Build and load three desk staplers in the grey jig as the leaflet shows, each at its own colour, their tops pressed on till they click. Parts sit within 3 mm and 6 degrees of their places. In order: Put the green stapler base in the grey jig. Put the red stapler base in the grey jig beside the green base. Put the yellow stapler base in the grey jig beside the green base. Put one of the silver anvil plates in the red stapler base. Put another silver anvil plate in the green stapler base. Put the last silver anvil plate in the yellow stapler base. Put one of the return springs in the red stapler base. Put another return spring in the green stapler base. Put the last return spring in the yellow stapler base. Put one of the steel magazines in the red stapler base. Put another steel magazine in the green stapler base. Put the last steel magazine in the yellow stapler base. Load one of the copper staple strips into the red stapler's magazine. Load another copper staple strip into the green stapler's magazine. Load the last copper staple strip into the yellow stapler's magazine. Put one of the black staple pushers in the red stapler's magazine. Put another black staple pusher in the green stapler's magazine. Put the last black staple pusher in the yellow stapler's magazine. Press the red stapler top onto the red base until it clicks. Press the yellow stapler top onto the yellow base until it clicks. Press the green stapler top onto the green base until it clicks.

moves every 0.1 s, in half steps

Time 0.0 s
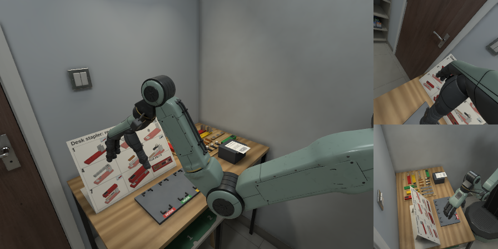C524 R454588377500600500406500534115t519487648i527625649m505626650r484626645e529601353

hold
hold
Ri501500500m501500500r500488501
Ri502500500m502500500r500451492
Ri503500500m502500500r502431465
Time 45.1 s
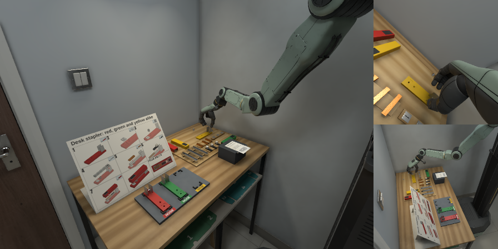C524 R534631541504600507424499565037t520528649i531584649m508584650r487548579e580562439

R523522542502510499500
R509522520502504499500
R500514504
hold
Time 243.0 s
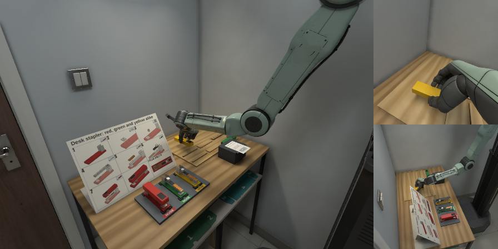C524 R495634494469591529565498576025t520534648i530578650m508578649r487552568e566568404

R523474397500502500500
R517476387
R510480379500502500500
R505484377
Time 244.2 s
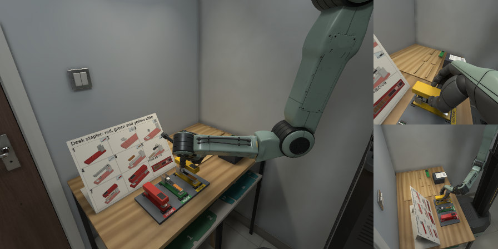C524 R500628427471590532569497572025t520534648i530578650m508578649r487552568e584574384

hold
hold
R500500500
hold
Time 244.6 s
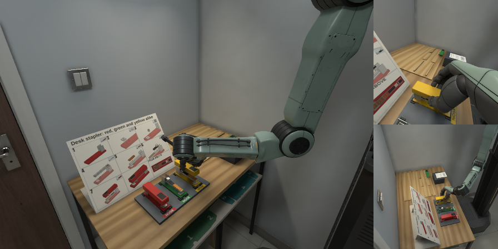C524 R500630426471591531569497573025t520534648i530578650m508578649r487552568e584574384

R500502500
R501508502
R503514501
R502516499
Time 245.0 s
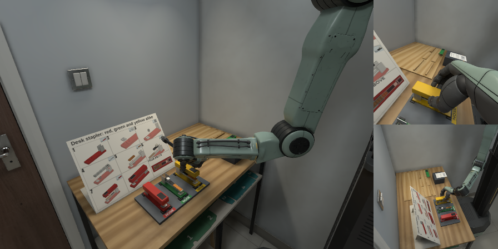C524 R500632427471591531569497572025t520534648i530578650m508578649r487552568e584574384

R500518500
R500516500
R502514499
R502512499t503535487
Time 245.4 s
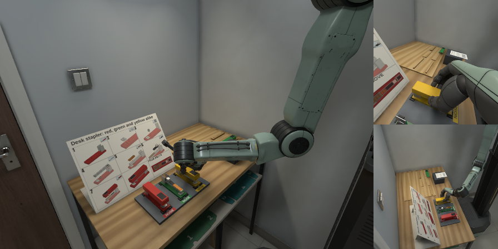C524 R500636426471591531569497573025t520534648i530578650m508578649r487552568e583574384

R500508500
R500504500
hold
hold
R502506499498500501500
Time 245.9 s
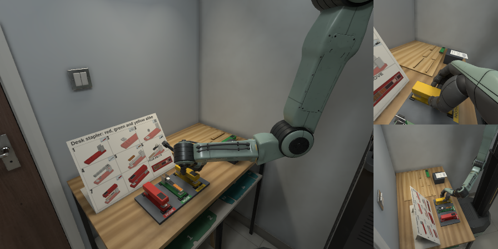C524 R500636426471591531569497573025t520534648i530578650m508578649r487552568e583574384

R502510499
R503514501
R503518501
R502520499
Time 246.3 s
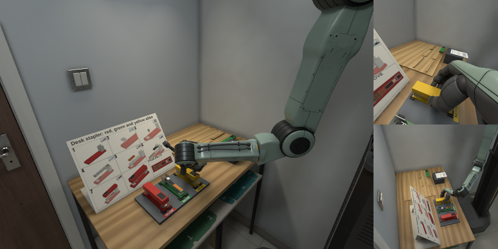C524 R500637426470590531569498573025t520534648i530578650m508578649r487552568e584574384

R504524498t503536486
R504528500
R504530500
R504530500
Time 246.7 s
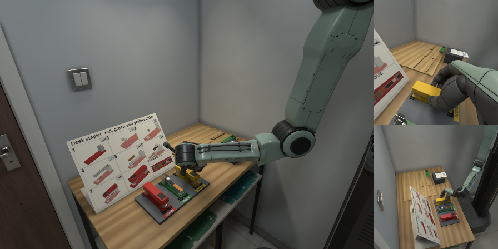C524 R500637426469590531569498573025t521534648i531579650m508578649r487552568e584574384

hold
hold
R501516502t501519494i499490497m499491497
R499502503t500500501i500499500m500499500
R499502503t500499500i500501500m500501500
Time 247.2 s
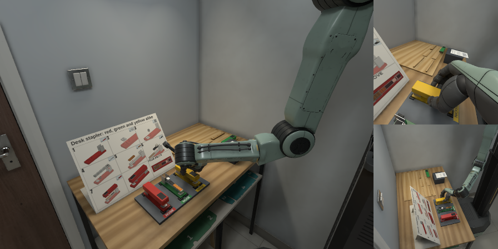C524 R500637426470591530569498573027t521532648i531579650m508578649r487552568e584574384

hold
Rt500501499i500501500m500501500
R500500500t500500499i500501500m500501500
Rt500496500i500505500m500505500r500500501
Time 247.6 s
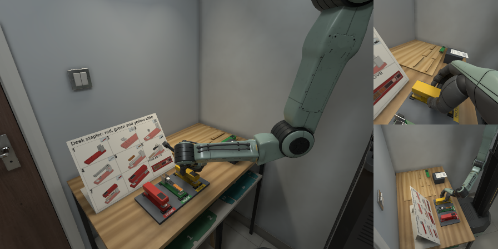C524 R500637426471591530569498573031t521530648i531581650m508580649r487552568e584574384

Rt499494500i500507500m500507500r500498505
Ri500505500r500497508
R500496500r500497508
R500472500t499500501r500499506
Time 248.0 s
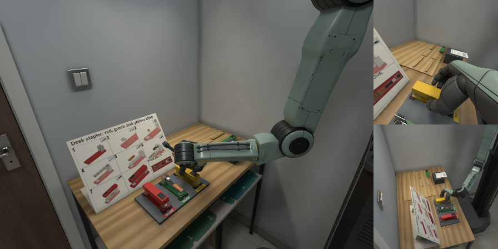C524 R500637426471591530569498573042t520525648i531587650m508587649r487549574e584574384

R503450505m500500501
R515448528500492500500r500500502
R530460557499484498500
R541472578498474496500
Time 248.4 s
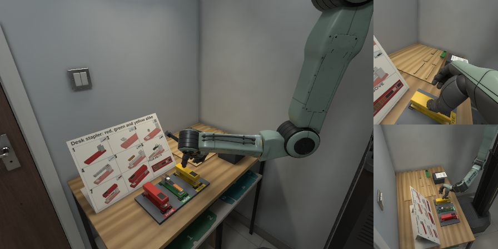C524 R503627432470591527564498577042t520525649i531587650m508587650r487549579e590575384

R547478588498468496500
R544484587498466496500
R538490580498466496500
R536492576500466496500
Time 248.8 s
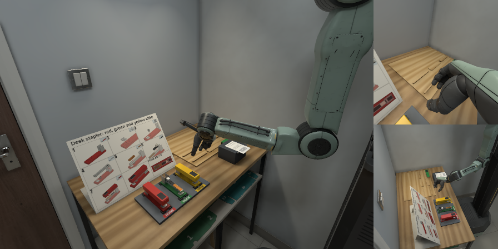C524 R512623450467593516543500590042t520525649i531587650m508587650r487549579e602575381

R534494573502466495500
R533494571502468495500
R532496569500468496500
R532498569502468495500
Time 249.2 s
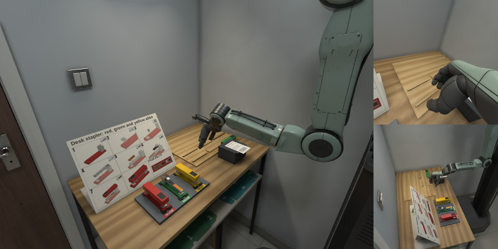C524 R519622466468594506518500598042t520525649i531587650m508587650r487549579e604574378

R531500567503470496500
R530500565503470496500
R531500567502468495500
R534500568502468495500
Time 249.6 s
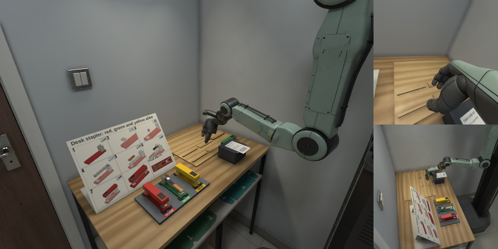C524 R526622480470595499494499600042t520525649i531587650m508587650r487549579e598575380

R536502567502468495500
R539504565503466494500
R543506568503466494500
R547508568503466494500
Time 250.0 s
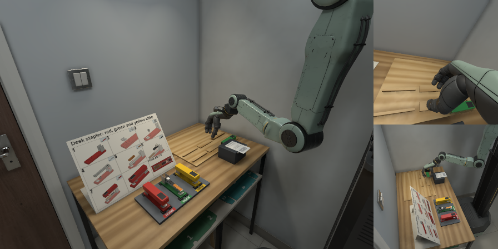C524 R535623494475597493469499595042t520525649i531587650m508587650r487549579e593575391

R556512568503464494500
R564518566503462494500
R573526561503462494500
R583534553503462494500
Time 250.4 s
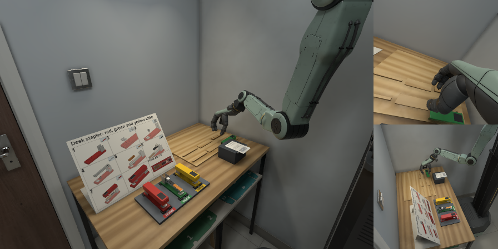C524 R549627509481598489443498582042t520525649i531587650m508587650r487549579e592572408

R578542536504466495500
R564546518505474497500
R542544507504484495500
R519536501503492496500
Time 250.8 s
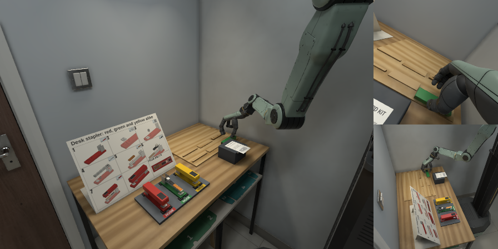C524 R563637514486598488428498569042t519525649i531587650m508587650r487549579e596569418

R504522498
R500510500
hold
hold
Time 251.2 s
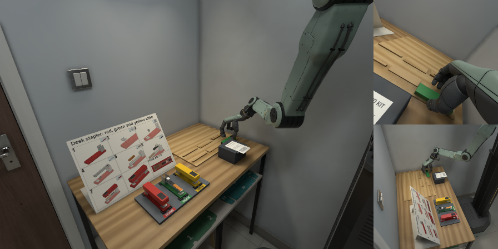C524 R564640514487598489427498568042t519526649i531587650m508587650r487549579e596568419

R500500500
R499510498
R500520500
R500524500
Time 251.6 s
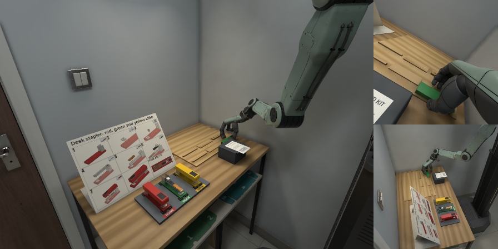C524 R564643514487598489427498568042t519526649i531587650m508587650r487549579e596568420

R500522500
R500514500
R500508500
R500504500
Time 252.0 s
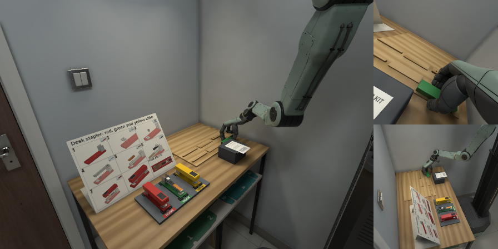C524 R564646514487598489427498568042t519525649i531587650m508587650r487549579e596568421

hold
hold
Rt500505500i500496500m500496500
Rt500507500i500495500m500494500
Ri500495500m500494500
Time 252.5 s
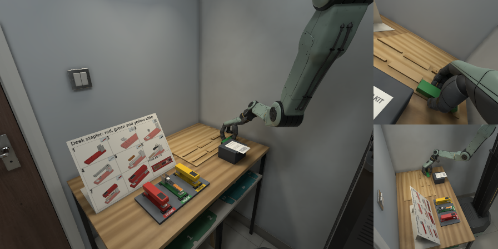C524 R564646514487598489427498568034t520530649i531584650m508583650r487549579e596568421

Rt500506500i500495500m500494500
Rt500506500i500495500m500494500
Rt500502499i500499500m500498499
Rt501516495i499494498m500493497r500500499
Rt503530490i498487496m499487494r500500496
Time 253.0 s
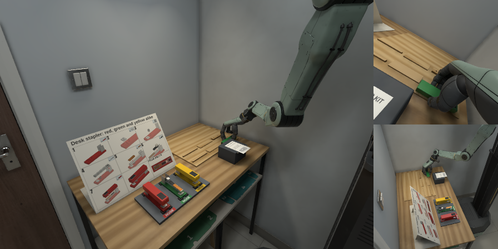C524 R564646514487598489427498568028t520533649i531580650m508579650r487549579e596568421

Rt504538485i497482494m499482492
Rr500500496
Ri498481494m499481492r500500497
Rr500500497
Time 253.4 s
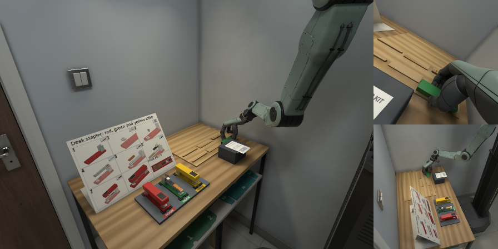C524 R564646514487598489427498568025t520535648i530580650m508579650r487549574e596568421

Rr500501497
hold
Rr500501497
R500490500
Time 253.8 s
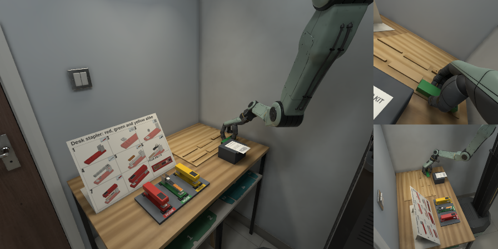C524 R564646514487598489427498568025t520535648i531580650m508579650r487550570e596568421

R500476500r500501497
R484462499500504500500
R457452496500510500500
R428450484500518500500
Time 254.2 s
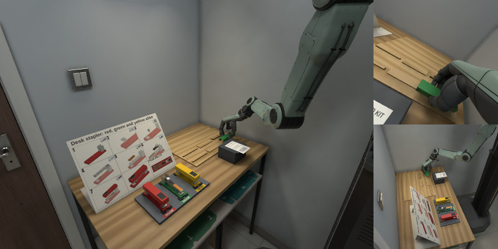C524 R559638514486598489429498571025t520535648i531580650m508579650r487551568e595569417

R404456469500526500500
R399464454500532500500
R407472445500532500500
R419478441499532503500
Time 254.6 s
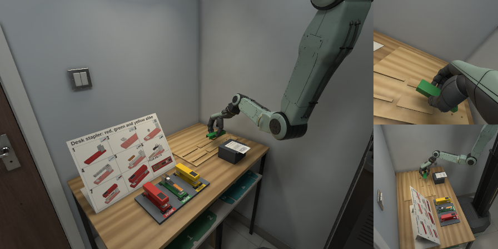C524 R539630505485599492447498585025t520535648i531580650m508579650r487551568e590573403

R430484437499532503500
R438488434501532502500
R442488433501532502500
R446490432498532501500
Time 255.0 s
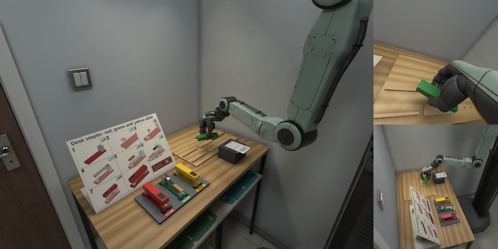C524 R525627491483599497469497595025t520535648i531580650m508579650r487551568e592574391

R449492430498532501500
R451494429498532501500
R454496427498532501500
R455494424498532501500
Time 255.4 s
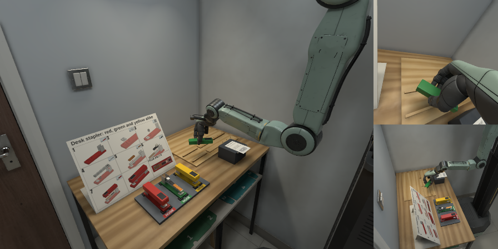C524 R514625475483598501493498600025t520535648i531580650m508579650r487551568e593575386

R453496421498534501500
R454498418498536501500
R454498413498536501500
R452498410497538499500
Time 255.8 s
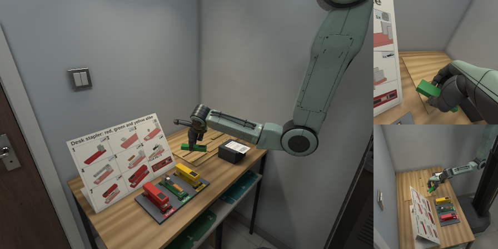C524 R504624457483598506520497598025t520535648i531580650m508579650r487551568e590575386

R449500405497538499500
R447502399497540499500
R444506394497540499500
R442508390496540500500
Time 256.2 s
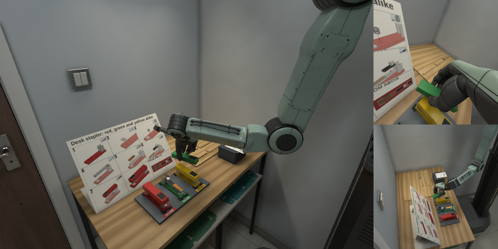C524 R494624438485598511545497589025t520535648i531580650m508579650r487551568e575573387

R444510394495536498500
R450514411495530498500
R461518430495522498500
R476522459
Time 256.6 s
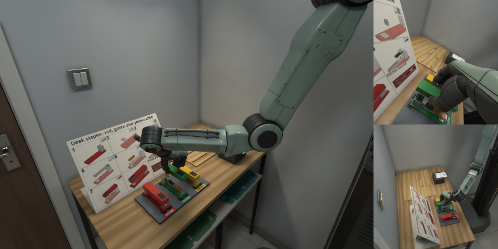C524 R482627415488598515567497574025t520535648i531580650m508579650r487551568e558568383

R489524483497504499500
hold
R500504500
hold
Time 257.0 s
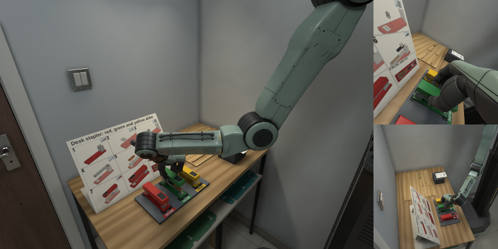C524 R481630413489598514568497573025t520535648i531580650m508579650r487551568e555566382

hold
R500508500
R503514501
R503516501
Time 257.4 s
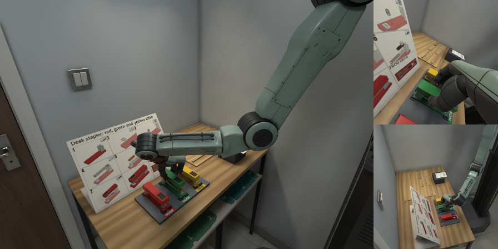C524 R481632413489598514568498573025t520535648i531580650m508579650r487551568e555566382

R502518499499500498500
R500516500
R500514500
R500512500
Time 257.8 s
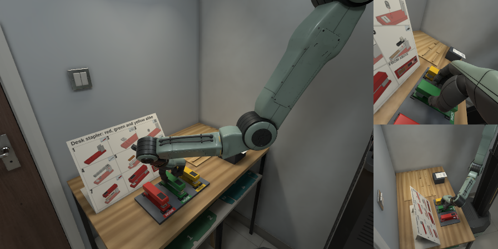C524 R481636413489599513568497573025t520535648i531580650m508579650r487551568e554566382

R502508499
R502504499
hold
R500500500
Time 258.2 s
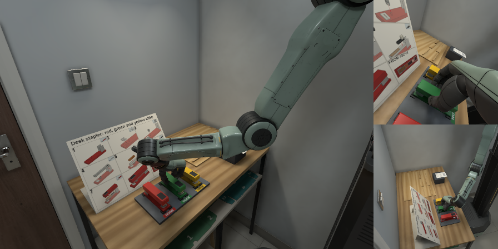C524 R482637413489599513568497573025t520535648i531580650m508579650r487551568e554566382

hold
hold
R500504500
R500510500
R500512500
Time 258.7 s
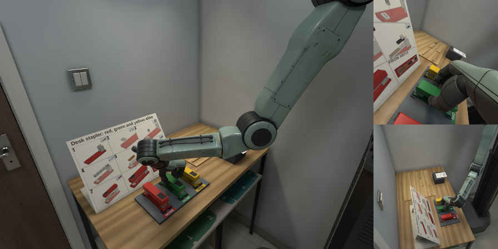C524 R481637413489598514568497573025t520535648i531580650m508579650r487551568e554566382

R500516500
R500520500
R503524501
R503528501
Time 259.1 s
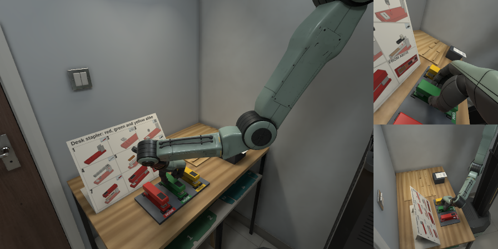C524 R481637413489598514568497573025t520535648i531579650m508579649r487551568e554566382

R503530501
R503530501
hold
hold
R500516500t502519495i499491498m499491497
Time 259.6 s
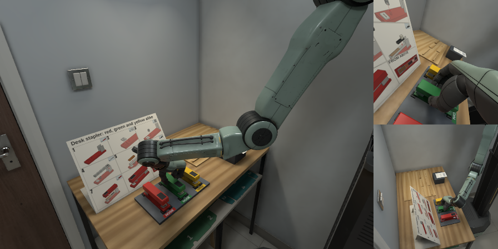C524 R481638413488598514568498573025t520535648i531579650m509579649r487551568e554566382

R500504500t500500501i500499500m500499500
R500502500t500499500i500501500m500500499
Rm500501500
Rt500500499i500501500
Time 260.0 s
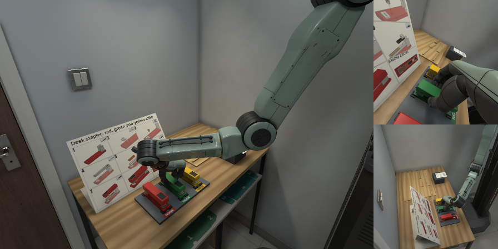C524 R481638413489599513568497573030t520532649i531581650m508581649r487551568e554566382

Rm500501500
Rt500496500i500504500m500504500r500500501
Rt500492500i499508500m500507500r500498506
Rt500493500i499506500m500505500r500499506
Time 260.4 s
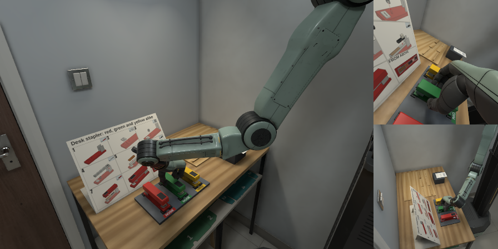C524 R481638413489599513568497573041t520526648i531587650m509586650r487549571e554566382

R500494500t500498500i500501500m500501500r500499507
R500472500t500498500i500502500m500502500r500499506
R500450500501500502500t500495500i500505500m500506500r500499505
R510440497503500510500t500491500i500509500m500509500
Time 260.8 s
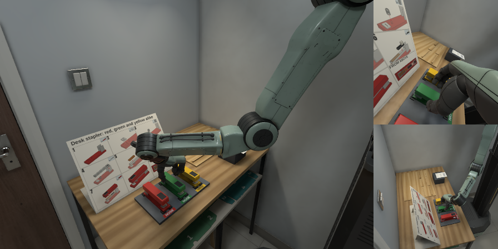C524 R481630413488598514568498573050t520522648i531592650m509591650r487548579e555566382

R520438496506500520500t500489500i500510500m500510500
R527440495508500528500t500491500m500508500r500500501
R528446494510500536500
R528448494512500539500t500498500
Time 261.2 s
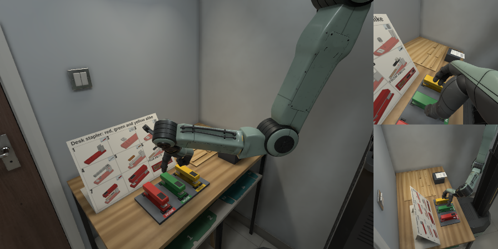C524 R486617412466592519567510573069t520512648i531600650m509600650r487548580e570572382

R528448494510500540500
R528450494509500538500
R526460493509500529500
R520472494507500517500
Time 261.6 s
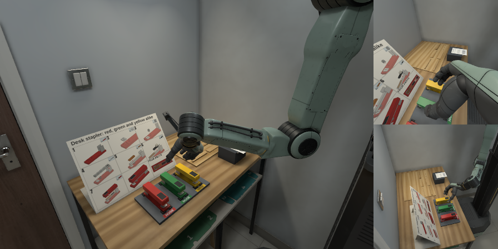C524 R491606410445580524563521575070t520511648i531600650m509601650r487548580e587574383

R510486497502500508500
hold
hold
hold
hold
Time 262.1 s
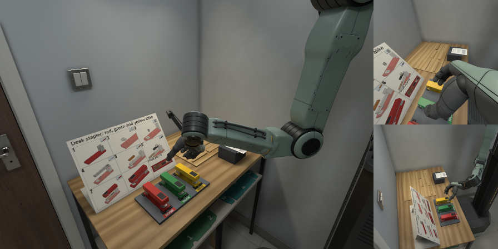C524 R491605410443578525563522575070t520511648i531600650m509601650r487548580e590575383

hold
hold
hold
hold
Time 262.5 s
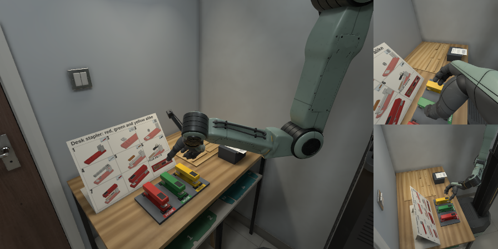C524 R491605410443578525563522575070t520511648i531600650m509601650r487548580e590575383

hold
hold
hold
hold
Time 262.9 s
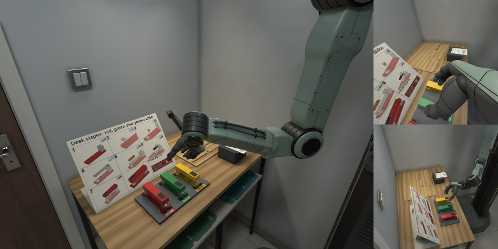C524 R491605410443578525563522575070t520511648i531600650m509601650r487548580e590575383

done
